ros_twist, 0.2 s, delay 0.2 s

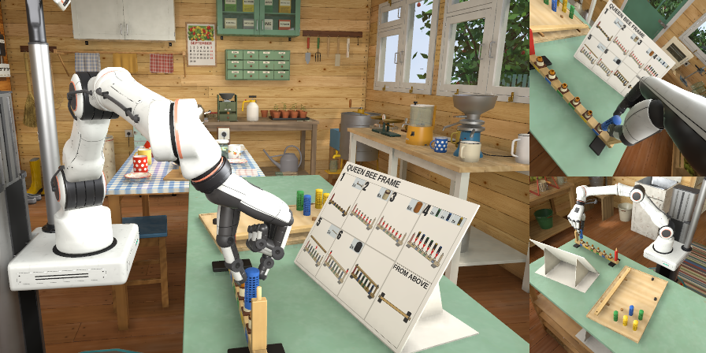R 476 -533 150, 0 1 -100, 95 32 0, 8, tips 22 45 176, 22 85 178, 9 64 89, -14 61 79, -31 60 72. Base. Camera 386 -1229 486, 15 96 -23, 99 -15 1

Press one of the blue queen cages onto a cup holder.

twist: {linear: {x: 0.000, y: 0.000, z: 0.000}, angular: {x: 0.00, y: 0.00, z: 0.00}}
gripper: {position: 0.000}
thumb: {thumb_x: 0.000, thumb_y: 0.000, thumb_z: 0.000}
index: {index_x: 0.000, index_y: 0.000, index_z: 0.000}
middle: {middle_x: 0.000, middle_y: 0.000, middle_z: 0.000}
ring: {ring_x: 0.000, ring_y: 0.000, ring_z: 0.000}
little: {little_x: 0.000, little_y: 0.000, little_z: 0.000}
cmd_vel: {linear: {x: 0.000, y: 0.000}, angular: {z: 0.00}}
